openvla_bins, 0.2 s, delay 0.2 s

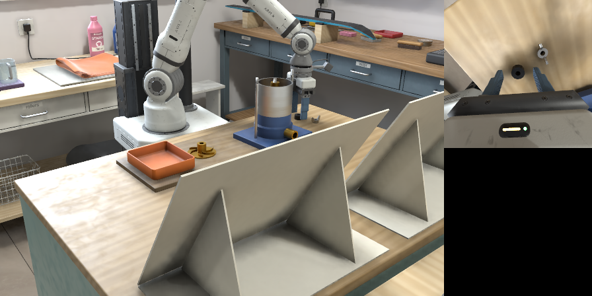R 246 -114 1564, 0 92 39, 31 38 -88, 61. Camera 532, 0 -92 -39

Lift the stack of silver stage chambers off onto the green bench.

127 101 114 128 128 128 255
